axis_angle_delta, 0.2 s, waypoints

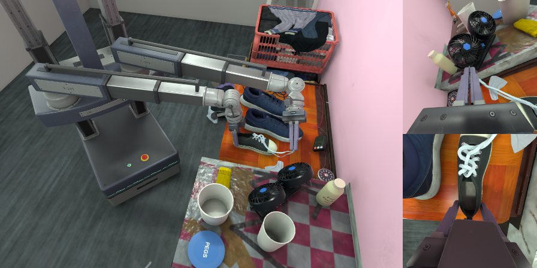R 569 413 32, 15 14 -98, 69 -72 0, 51. L 780 498 161, 71 -55 -43, -70 -57 -42, 2. Camera 1034 -57 912, -52 31 -80, 53 85 -1

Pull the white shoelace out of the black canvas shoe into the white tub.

right position: 0.0 0.0 0.0; rotation: 0.68 -0.73 0.09 0.2; gripper: 4.1
left position: -2.2 0.3 2.4; rotation: -0.74 -0.65 0.18 6.5; gripper: 0.4
